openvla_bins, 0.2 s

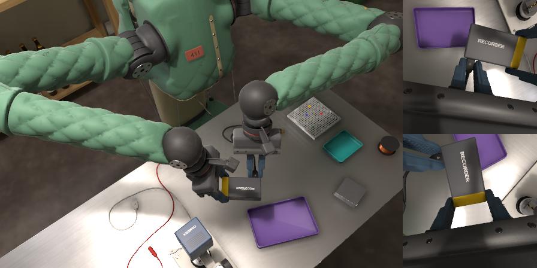R 57 135 861, 47 51 72, -6 83 -55, 55. L 139 98 872, 5 84 54, -100 0 10, 15. Camera 931, -9 -55 -83

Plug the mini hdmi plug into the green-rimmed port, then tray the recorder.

128 128 128 128 128 128 105 128 127 129 129 127 127 0
